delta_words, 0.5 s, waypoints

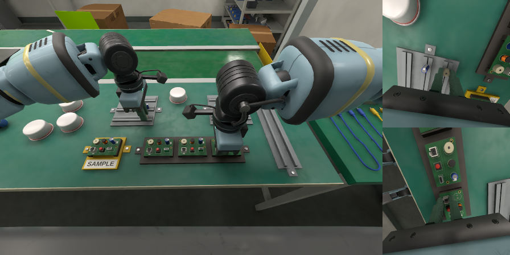R 79 363 189, 0 100 0, -1 0 100, 15. L -163 371 321, 0 100 0, 2 0 -100, 16. Base. Head 0 54. Camera 402, 0 81 58, 100 0 0

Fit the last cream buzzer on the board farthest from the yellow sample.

R right 20 up 23 away 44 open 3 L right 51 up 41 near 21 close 3 B500500500
